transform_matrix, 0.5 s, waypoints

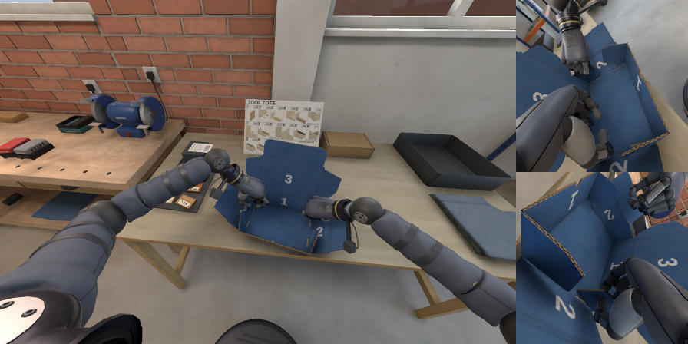R 524 -113 47, 38 -2 -92, 16 99 4, 0, tips 16 38 106, 19 51 108, 7 45 62, -10 43 56, -22 42 51. L 484 104 103, 1 0 -100, -10 99 0, 8, tips 17 -30 106, 18 -63 107, 6 -43 74, -10 -40 65, -21 -40 59. Base. Head 11 43. Camera 130 17 615, 72 14 -68, 20 -98 0
right matrix: -0.911 0.161 0.381 0.524 0.164 0.986 -0.024 -0.113 -0.379 0.040 -0.924 0.047; gripper: 0.000; thumb: 0.016 0.038 0.106; index: 0.019 0.051 0.108; middle: 0.007 0.045 0.062; ring: -0.010 0.043 0.056; little: -0.022 0.042 0.051
left matrix: -0.994 -0.105 0.006 0.484 -0.105 0.994 -0.002 0.104 -0.005 -0.002 -1.000 0.103; gripper: 0.008; thumb: 0.017 -0.030 0.106; index: 0.018 -0.063 0.107; middle: 0.006 -0.043 0.074; ring: -0.010 -0.040 0.065; little: -0.021 -0.040 0.059
base: 0.000 0.000 0.000
head: 0.200 0.751

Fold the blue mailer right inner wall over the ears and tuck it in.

right matrix: -0.913 0.160 0.376 0.525 0.161 0.987 -0.027 -0.114 -0.375 0.036 -0.926 0.041; thumb: 0.021 0.059 0.093; index: 0.024 0.030 0.090; little: -0.021 0.041 0.051
left matrix: -0.973 -0.232 0.002 0.479 -0.232 0.973 -0.003 0.144 -0.001 -0.004 -1.000 0.097; gripper: 0.011; thumb: 0.017 -0.028 0.107; index: 0.017 -0.066 0.108; ring: -0.010 -0.040 0.066; little: -0.021 -0.040 0.060
